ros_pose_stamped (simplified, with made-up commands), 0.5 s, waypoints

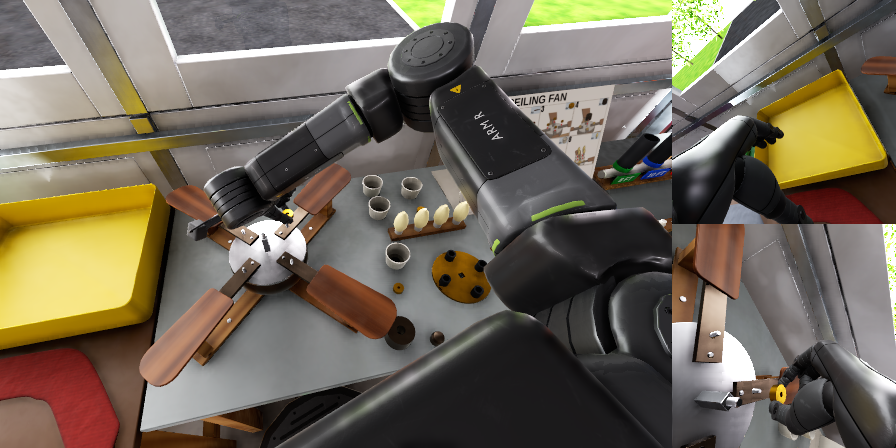R 474 -133 155, -7 -44 -90, 99 -15 0, 8, tips 15 31 124, 16 63 125, 7 45 63, -10 42 56, -22 42 51. L 447 352 324, 0 0 -100, -100 0 0, 96, tips 15 12 123, 21 -106 124, 4 -106 125, -13 -107 122, -28 -104 102. Base. Head -28 52. Camera 60 -32 650, 54 -29 -79, -47 -88 0
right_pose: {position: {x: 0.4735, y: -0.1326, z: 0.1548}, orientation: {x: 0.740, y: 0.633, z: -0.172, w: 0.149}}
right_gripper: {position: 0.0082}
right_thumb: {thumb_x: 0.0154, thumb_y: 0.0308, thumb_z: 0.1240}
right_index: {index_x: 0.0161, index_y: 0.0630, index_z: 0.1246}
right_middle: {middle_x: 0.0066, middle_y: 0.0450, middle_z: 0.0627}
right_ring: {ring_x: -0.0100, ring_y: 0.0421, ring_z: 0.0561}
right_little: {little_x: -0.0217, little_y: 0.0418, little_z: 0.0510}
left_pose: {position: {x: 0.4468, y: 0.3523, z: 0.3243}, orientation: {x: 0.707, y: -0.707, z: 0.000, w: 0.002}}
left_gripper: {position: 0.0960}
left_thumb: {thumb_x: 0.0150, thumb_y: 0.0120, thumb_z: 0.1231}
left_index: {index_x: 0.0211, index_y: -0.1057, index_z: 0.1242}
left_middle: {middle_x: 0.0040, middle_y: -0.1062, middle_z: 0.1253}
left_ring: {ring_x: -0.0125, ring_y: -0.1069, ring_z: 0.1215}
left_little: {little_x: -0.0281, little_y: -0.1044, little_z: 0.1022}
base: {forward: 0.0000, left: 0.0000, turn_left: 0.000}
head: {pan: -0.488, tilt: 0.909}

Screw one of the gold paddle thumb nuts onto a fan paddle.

right_pose: {position: {x: 0.4768, y: -0.1250, z: 0.1420}, orientation: {x: 0.740, y: 0.634, z: -0.170, w: 0.149}}
right_gripper: {position: 0.0000}
right_thumb: {thumb_x: 0.0173, thumb_y: 0.0502, thumb_z: 0.1174}
right_index: {index_x: 0.0187, index_y: 0.0451, index_z: 0.1177}
right_middle: {middle_x: 0.0066, middle_y: 0.0446, middle_z: 0.0626}
right_ring: {ring_x: -0.0100, ring_y: 0.0430, ring_z: 0.0557}
right_little: {little_x: -0.0211, little_y: 0.0413, little_z: 0.0512}
left_pose: {position: {x: 0.4467, y: 0.3515, z: 0.3246}, orientation: {x: 0.707, y: -0.707, z: 0.000, w: 0.001}}
head: {pan: -0.486, tilt: 0.907}
